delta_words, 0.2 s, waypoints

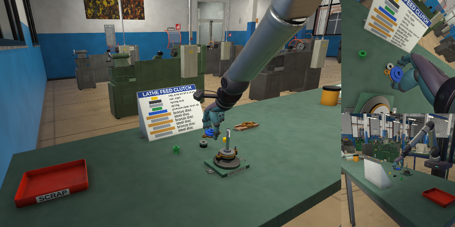R 139 320 711, 0 100 1, -23 -1 97, 45, tips 15 16 124, 24 76 125, 6 76 125, -10 43 56, -22 42 51. Base. Camera 395, -1 32 95, 100 3 0

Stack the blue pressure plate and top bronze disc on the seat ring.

R left 13 down 9 away 21 close 15t501520496i499489498m500490497r500500500l500500500 B500500500
